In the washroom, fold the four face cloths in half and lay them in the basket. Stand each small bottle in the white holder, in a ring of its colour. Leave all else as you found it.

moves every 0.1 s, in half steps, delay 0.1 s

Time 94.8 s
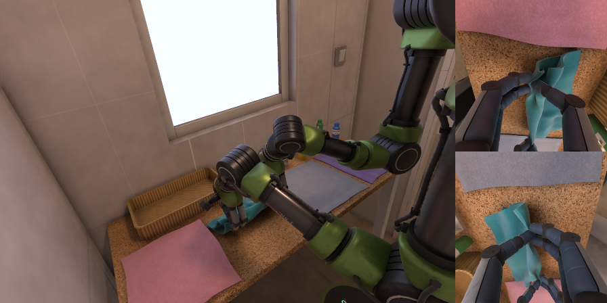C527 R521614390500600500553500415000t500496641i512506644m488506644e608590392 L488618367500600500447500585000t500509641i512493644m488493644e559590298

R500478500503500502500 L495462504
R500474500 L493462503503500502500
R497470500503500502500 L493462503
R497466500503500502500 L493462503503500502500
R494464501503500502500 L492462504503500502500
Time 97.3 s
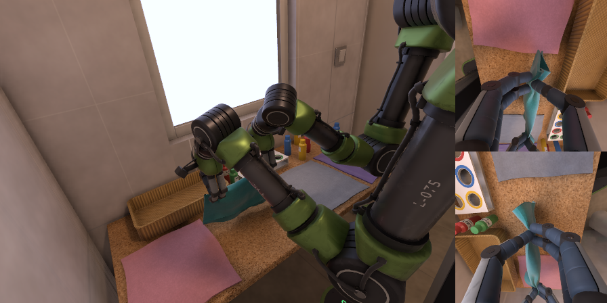C527 R513592392496600507553509415000t500496641i512506644m488506644e594588388 L478593369496600507447492585000t500509641i512494644m488493644e545589309

hold
hold
hold
hold
hold
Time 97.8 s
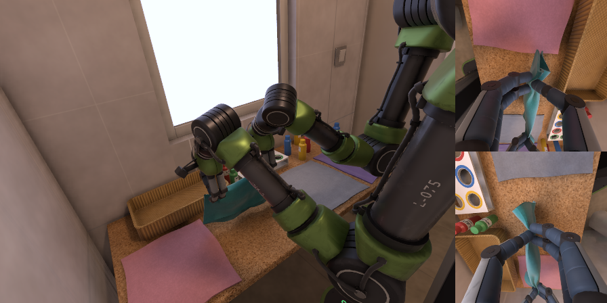C527 R513592392496600507553509415000t500496641i512506644m488506644e594588388 L478593369496600507447492585000t500509641i512494644m488493644e545589309

hold
hold
hold
hold
hold
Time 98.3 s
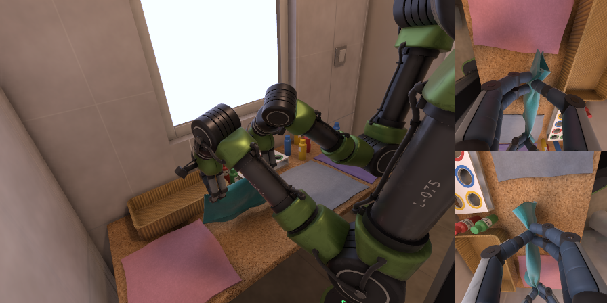C527 R513592392496600507553509415000t500496641i512506644m488506644e594588388 L478593369496600507447492585000t500509641i512494644m488493644e545589309

hold
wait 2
R495498494 L493498495
R485498490 L487498491
R479498485499500502500 L479498485
R476500486 L476500486
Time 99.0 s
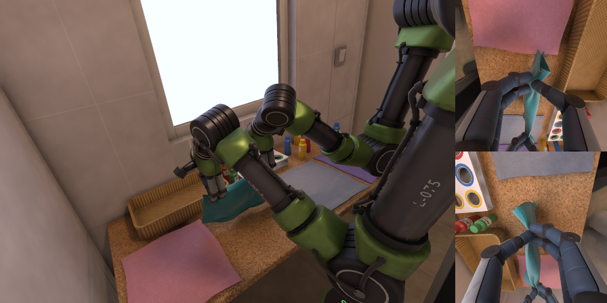C527 R512592391496600507553509415000t500496641i512506644m488506644e593587388 L477593369496600507447492585000t500509641i512494644m488493644e545589309

R476500486 L474498484
R473498486 L475498487
R473498486498500499500 L473498486
R472498488 L472498488
R472500488 L470498487
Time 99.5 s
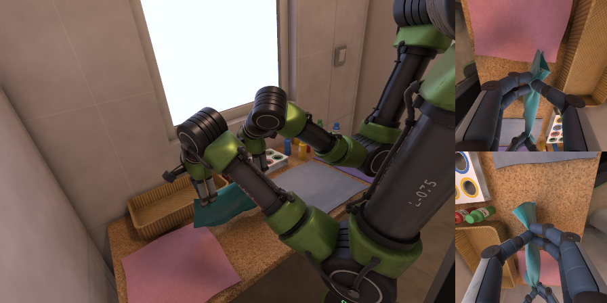C527 R506592388496600507553508415000t500496641i512506644m488506644e588586386 L471593366496600507447492585000t500509641i512494644m488493644e542589309

R469500488 L469498488497500500500
R469498488499500502500 L469498488
R469498488 L468498490
R468498490 L468500490
R468500490497500500500 L467498492
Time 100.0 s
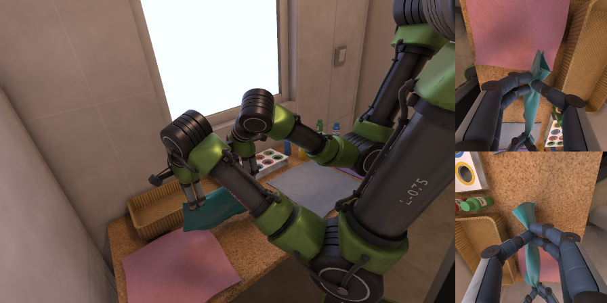C527 R499593385496600506553507415000t500496641i512506644m488506644e582583384 L464593363496600505447493585000t500509641i512494644m488493644e537587311

R467500492 L469498493
R469498493 L467498494
R467498494 L467498494
R467498494498500499500 L466498496498500499500
R466500496 L466498496
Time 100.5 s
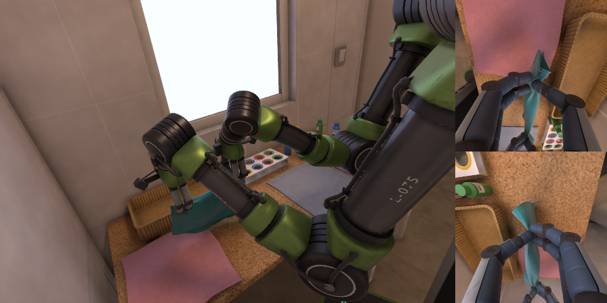C527 R491593383496600505553506415000t500496641i512506644m488506644e576581383 L456593361496600505447493585000t500509641i512494644m488493644e532586312

R465500498 L465498498
R463500501497500500500 L461500500497500500500
R461500504496500499500 L459498503496500499500
R457500509494500498500 L457498509
R456500514 L456500514497500498500
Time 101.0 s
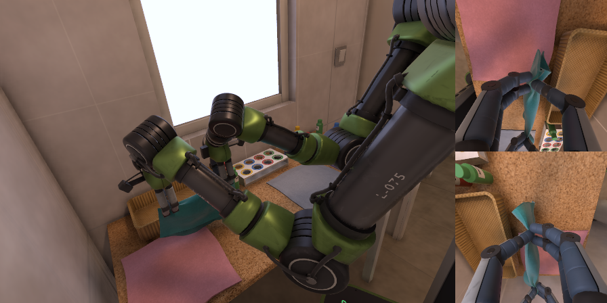C527 R483593382497600503553504415000t500496641i512506644m488506644e569577382 L447593361497600504447496585000t500509641i512494644m488493644e525584314

R460500519497500498500 L460500519497500498500
R467502523497500498500 L467502523495500497500
R473502528 L473502528
R480504532497500500500 L480504532
R480506535 L480506535
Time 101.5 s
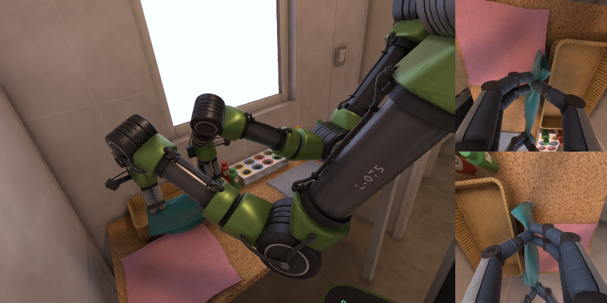C527 R474594386500600500553501415000t500496641i512506644m488506644e562573384 L438594365500600500447500585000t500509641i512494644m488493644e517579318

R482508536 L482508536
R481512538 L479510537
R479514537 L481512538
R480516535 L482514536
R483516535 L483516535
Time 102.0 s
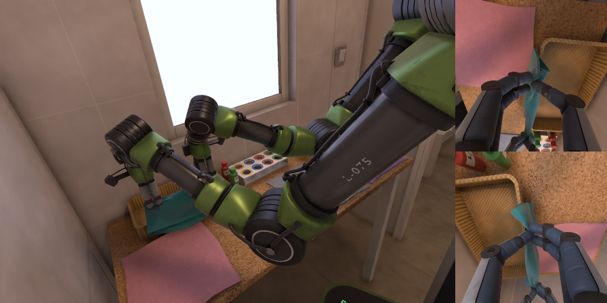C527 R469596394500600500553500415000t500496641i512506644m488506644e559571387 L434596372500600500447500585000t500509641i512494644m488493644e513576322

R484518533 L483518532
R484520533 L484520530
R484522530 L484524530
R485524529 L484524530
R485526529 L486526527
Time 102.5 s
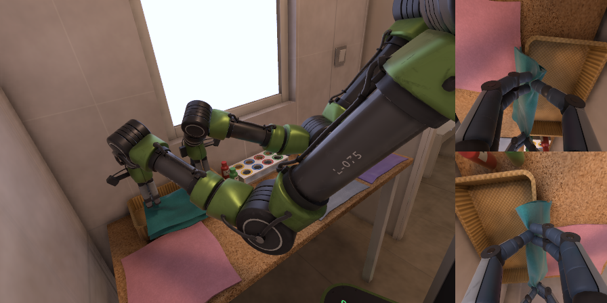C527 R464601401499600500553500415000t500496641i512506644m488506644e557570390 L429601379500600500447500585000t500509641i512494644m488493644e510574325

R486526527502500501500 L486524527500500503500
R487526525 L487524525502500504500
R490526525503500502500 L488526524503500502500
R488528524 L490528522503500502500
R490528522503500502500 L490528522503500502500
